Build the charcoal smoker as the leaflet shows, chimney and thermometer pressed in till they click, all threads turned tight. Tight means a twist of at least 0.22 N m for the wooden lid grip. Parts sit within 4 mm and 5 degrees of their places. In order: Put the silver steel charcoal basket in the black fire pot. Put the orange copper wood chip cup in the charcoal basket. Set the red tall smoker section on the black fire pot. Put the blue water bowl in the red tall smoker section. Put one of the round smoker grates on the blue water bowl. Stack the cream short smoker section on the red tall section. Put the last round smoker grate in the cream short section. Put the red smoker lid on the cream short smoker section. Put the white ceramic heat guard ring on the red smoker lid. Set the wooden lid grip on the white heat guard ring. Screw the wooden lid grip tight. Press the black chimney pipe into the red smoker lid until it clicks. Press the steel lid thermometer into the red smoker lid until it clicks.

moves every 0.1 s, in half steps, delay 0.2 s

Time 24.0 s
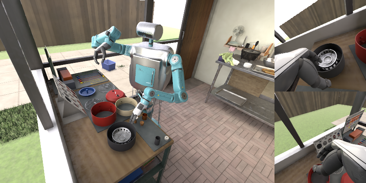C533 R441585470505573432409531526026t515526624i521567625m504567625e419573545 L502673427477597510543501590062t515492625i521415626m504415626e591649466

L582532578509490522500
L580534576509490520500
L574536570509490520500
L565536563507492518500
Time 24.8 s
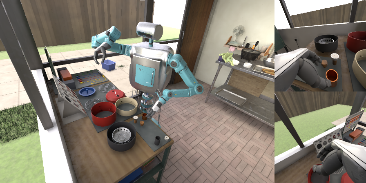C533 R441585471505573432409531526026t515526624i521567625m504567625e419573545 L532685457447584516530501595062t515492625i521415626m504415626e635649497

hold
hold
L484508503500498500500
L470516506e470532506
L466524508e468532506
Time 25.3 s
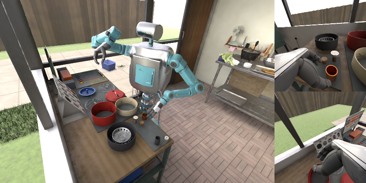C533 R441585470505573432409531527026t515526624i521567625m504567625e419572545 L535688459445582517529500596062t515492625i521415626m504415626e637647500

L474530507e472526509
L480532507e475522513
L482528507e477518511
L488516503
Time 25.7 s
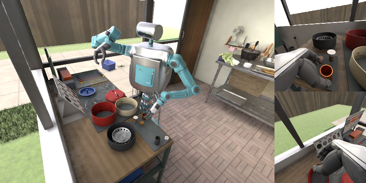C533 R441585470505573432409531527026t515526624i521567625m504567625e419573545 L529693461445582516528500596062t515492625i521415626m504415626e631654502

hold
hold
L500500500
hold
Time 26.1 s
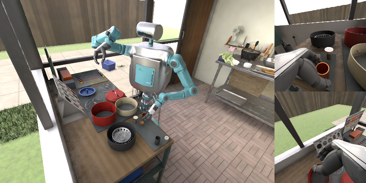C533 R441585470505573432409531526026t515526624i521567625m504567625e419572545 L526697461445582516528500596062t515492625i521415626m504415626e628656503

Lt500495500i500504500m500506500
Lt500489500i500509500m500511500
Lt500489500i500510500m500512500
Lt500489500i500511500
Lt500497500i500506500m500506500
Lt500496499i500505499m500503499
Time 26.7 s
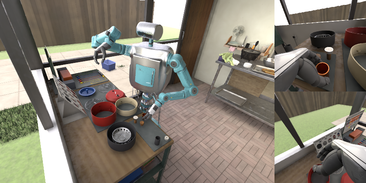C533 R441585470505573432409531526026t515526624i521567625m504567625e419572545 L526697461445582516528500596048t515485625i521421626m504423626e628656503

Lt501480495i500514496m501508497
Lt503465488i499522493m501512495
L500488500t504461486i499524492m501513496
L500468498500498500500t504460485i499526491m500515495
L496446494500496500500t504461486
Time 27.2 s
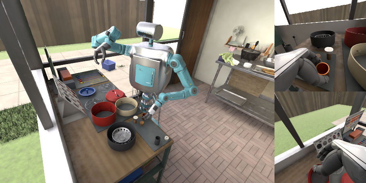C533 R441585470505573432409531527026t515526624i521567625m504567625e419572545 L526697461445582516528500596037t515480624i521428625m504428625e628656503

L491430487500494500500t503464488i500524493m501514496
L479424473500492500500t503469490i500521494m501511497
L466426456500488500500t502474492i499517495m501510497
L455434442500488500500t502478495i499514497m500508498
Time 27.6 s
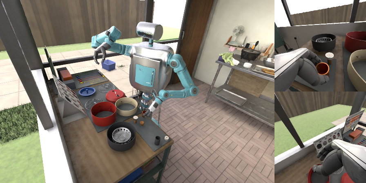C533 R441585470505573432409531526026t515526624i521567625m504567625e419572545 L526689461445582515526500596036t515480624i521429625m503429625e627656501

L446446431500488500500t502481496i499512498m500507498e419514436
L442460423500488500500t502482496i500511498
L442470421500488500500t502483496
L440476421498490500500t502481496
